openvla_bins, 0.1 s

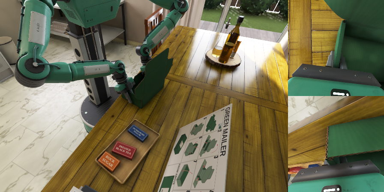R -73 22 918, 36 83 43, 61 -55 57, 18. L 63 -105 1049, 34 83 44, -60 55 -58, 13. Base. Camera 688, 1 -71 -70

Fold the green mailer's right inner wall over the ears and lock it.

128 128 128 128 128 128 56 128 128 128 128 128 128 30 128 128 128
